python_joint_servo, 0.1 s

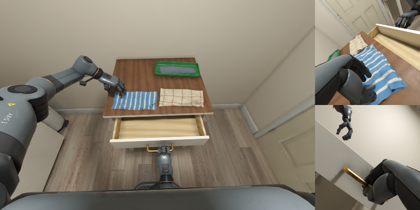R joints -6 23 -74 73 -97 -76 132, 335 -30 713, 76 -1 -65, 65 0 76, 0, tips 16 44 121, 24 56 124, 6 55 124, -14 61 120. L joints 65 43 -93 31 -29 72 68, 642 233 860, 0 -4 -100, 4 100 -3, 34, tips 17 -22 123, 26 -72 125, 6 -72 125, -15 -72 121. Torso joints 695. Base. Head -2 54. Camera 126 -2 1440, 59 -2 -81, -3 -100 0
right.servo_j([-0.100, 0.410, -1.298, 1.268, -1.700, -1.319, 2.297])
right.gripper.move(0.000)
right.move_thumb(0.016, 0.044, 0.121)
right.move_index(0.024, 0.056, 0.124)
right.move_middle(0.006, 0.055, 0.124)
right.move_ring(-0.014, 0.061, 0.120)
left.servo_j([1.129, 0.744, -1.631, 0.546, -0.508, 1.251, 1.190])
left.gripper.move(0.034)
left.move_thumb(0.017, -0.022, 0.123)
left.move_index(0.026, -0.072, 0.125)
left.move_middle(0.006, -0.072, 0.125)
left.move_ring(-0.015, -0.072, 0.121)
torso.move(0.695)
base.move(0.000, 0.000, 0.000)
head.move(-0.029, 0.942)

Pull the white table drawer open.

right.servo_j([-0.134, 0.419, -1.320, 1.288, -1.725, -1.356, 2.293])
right.move_thumb(0.021, 0.068, 0.109)
right.move_index(0.023, 0.040, 0.117)
right.move_middle(0.006, 0.048, 0.120)
right.move_ring(-0.014, 0.058, 0.119)
left.servo_j([1.129, 0.760, -1.628, 0.574, -0.513, 1.240, 1.195])
left.move_thumb(0.017, -0.022, 0.124)
left.move_ring(-0.015, -0.073, 0.121)
head.move(-0.031, 0.943)
